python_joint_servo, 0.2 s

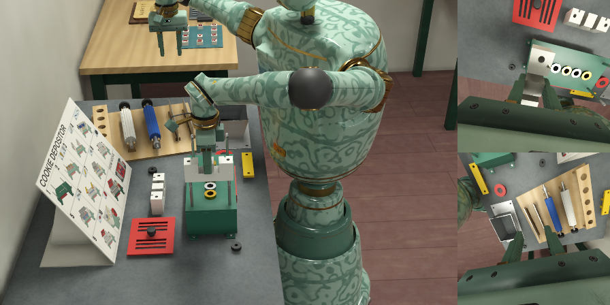R joints 126 81 -86 130 -121 145 -62, 310 -346 332, -1 1 -100, 86 -51 -1, 41. L joints 125 23 -116 105 136 -84 65, 446 87 217, 0 1 -100, -51 -86 0, 31. Torso joints 326. Base. Camera 1083 1223 1125, -44 -71 -56, -84 54 -2
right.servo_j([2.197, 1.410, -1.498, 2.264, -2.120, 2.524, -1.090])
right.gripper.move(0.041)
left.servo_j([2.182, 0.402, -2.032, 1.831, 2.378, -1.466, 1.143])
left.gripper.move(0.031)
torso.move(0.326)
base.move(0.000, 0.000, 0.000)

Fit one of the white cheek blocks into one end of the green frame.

left.servo_j([2.167, 0.400, -2.034, 1.830, 2.362, -1.458, 1.135])
left.gripper.move(0.020)
